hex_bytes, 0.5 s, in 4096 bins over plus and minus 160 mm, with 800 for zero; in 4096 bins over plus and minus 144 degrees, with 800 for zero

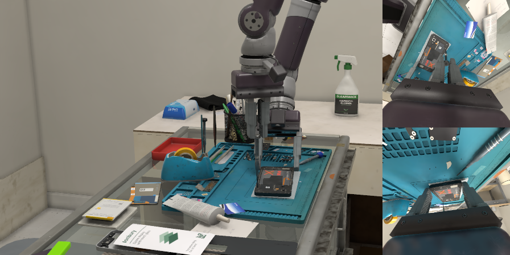R 177 461 1357, -12 80 -59, 98 0 -19, 74. L 121 348 1235, -1 100 0, -99 -1 -17, 14. Base. Camera 486, -1 26 96, 100 3 0

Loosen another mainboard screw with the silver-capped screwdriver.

80080080080080080046D7EC7DF7FF8037FE4ABFFF800800800
